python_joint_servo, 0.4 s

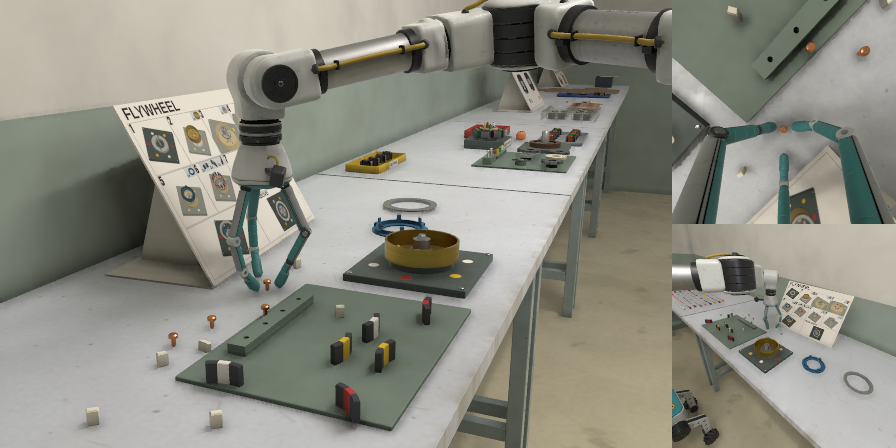R joints 104 38 -105 85 96 -79 30, 698 -240 9, 0 -1 -100, 96 26 0, 42, tips 0 -20 200, 17 10 200, -36 21 199. Torso joints 256. Base. Camera 207 598 356, 39 -88 -26, -91 -41 0
arm.servo_j([1.811, 0.665, -1.841, 1.482, 1.671, -1.387, 0.530])
arm.gripper.move(0.042)
arm.move_thumb(0.000, -0.020, 0.200)
arm.move_index(0.017, 0.010, 0.200)
arm.move_middle(-0.036, 0.021, 0.199)
torso.move(0.256)
base.move(0.000, 0.000, 0.000)

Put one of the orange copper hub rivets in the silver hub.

arm.gripper.move(0.037)
arm.move_thumb(0.000, -0.016, 0.200)
arm.move_index(0.013, 0.008, 0.200)
arm.move_middle(-0.037, 0.021, 0.199)
